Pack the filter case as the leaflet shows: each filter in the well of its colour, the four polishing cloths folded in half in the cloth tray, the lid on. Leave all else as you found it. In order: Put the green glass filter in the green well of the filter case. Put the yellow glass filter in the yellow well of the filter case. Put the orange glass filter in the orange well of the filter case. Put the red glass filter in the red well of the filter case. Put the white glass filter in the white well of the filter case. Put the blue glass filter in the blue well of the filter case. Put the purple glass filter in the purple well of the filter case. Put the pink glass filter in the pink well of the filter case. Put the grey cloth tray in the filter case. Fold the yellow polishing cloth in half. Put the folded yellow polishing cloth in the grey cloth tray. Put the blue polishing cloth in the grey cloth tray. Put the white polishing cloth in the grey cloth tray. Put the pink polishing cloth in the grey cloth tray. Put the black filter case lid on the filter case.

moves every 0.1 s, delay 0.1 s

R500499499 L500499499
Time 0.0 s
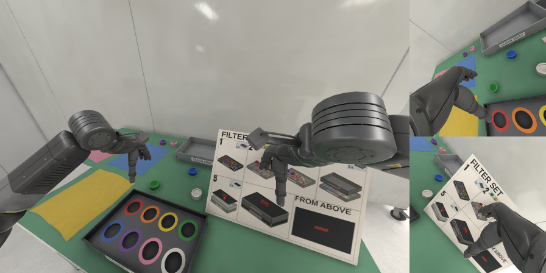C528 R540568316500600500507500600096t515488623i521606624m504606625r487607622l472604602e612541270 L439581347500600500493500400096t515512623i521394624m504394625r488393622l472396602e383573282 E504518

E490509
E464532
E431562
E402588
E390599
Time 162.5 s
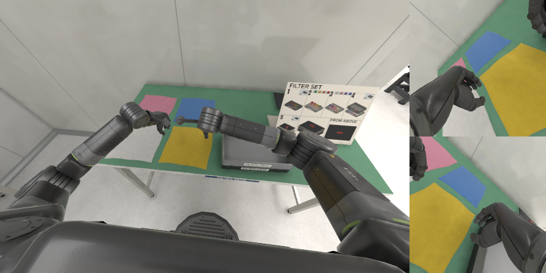C553 R499626352500600501507498600026t515526624i521567625m504567626r487568622l473570609e573586302 L448630361500600502475502403026t515474625i521432626m504432625r487432622l472430610e388599281 E506552

hold
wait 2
Lt500504501i500495501m500498501r500501499
Lt500516502i501482502m501488502r501512493l501506498
Lt500528500i502472500m501475502r502525476l505523488
Lt500532498i502473498m502469500r502526456l507531468
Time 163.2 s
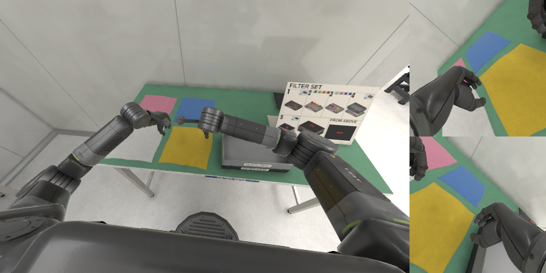C553 R500626352500600501507499600026t515526624i521567625m504567626r487568622l473570609e573586302 L448630361500600502475502403038t515479626i521425627m504428626r488436619l473432609e388600281 E506552

Lt500523497i502482497m502474498r502514459l505522459
Li501490498r501502473l501507469
Ll499498486
Lr500499496l501500495
Ll501500498
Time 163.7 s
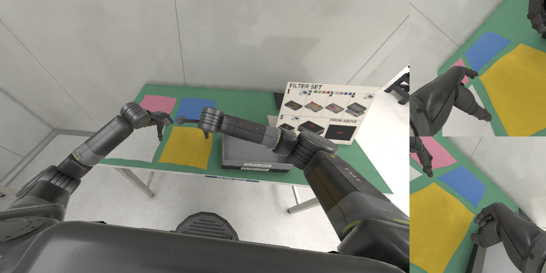C553 R500626352500600501507498600026t515526624i521567625m504567626r487568622l473570609e573586302 L448630361500600502475502403096t515512623i524396625m506394625r490460568l478462564e388600281 E506552

Lr500500499l500500498
Ll500500498
hold
Ll500500499
Ri500501500
Rt500495501i501507502m500503500r500499499 Ll500499499
Rt500483502i501518502m500513501r501486491l501495499
Rt500471500i502530500m501527501r502474474l504478487
Rt500469498i502529497m502531500r503475455l506470469
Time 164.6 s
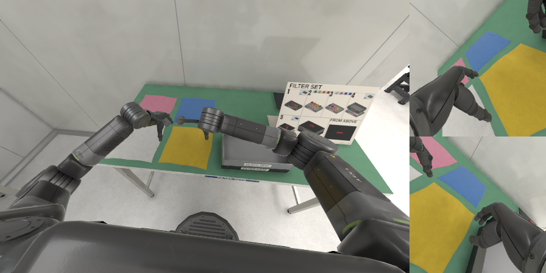C553 R500626352500600501507499600048t515515626i522581627m504576627r488558615l474566608e573586302 L448630361500600502475502403096t515512623i524396625m506393625r490460566l479461559e388600281 E506552

Rt500478497i502519497m502525498r502488459l505479460
Rr500498478l501493467
Rr500502491
Rr500501496
Rr500501497l500500498
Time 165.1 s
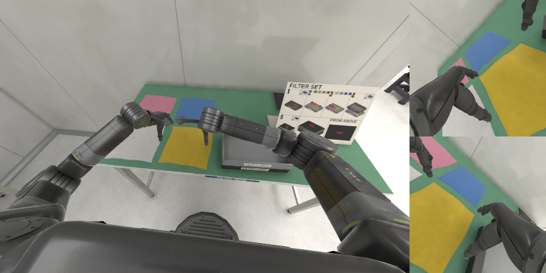C553 R500626352500600501507498600096t515488623i524606624m506606625r490540568l478539562e573586302 L448630361500600502475502403096t515512623i524396625m506393625r490460566l479461559e388600281 E506552

hold
Rl501500499
R501500499t500503501i500497501m500497500 Lt500492502i500502501m500503500
R501504499t500508501i500492501m500491500 L501502499t500487501i500508500m500509500
R501509498t500512501i500489501m500488500e501501499 L501505499t500485501i500511500m500512500
R501513498t500512500i500489500m500488500 L501510499t500489500i500510499m500512500
R501516499t500512500i500490500m500488500 L500513499t500495500i500511500m500512500
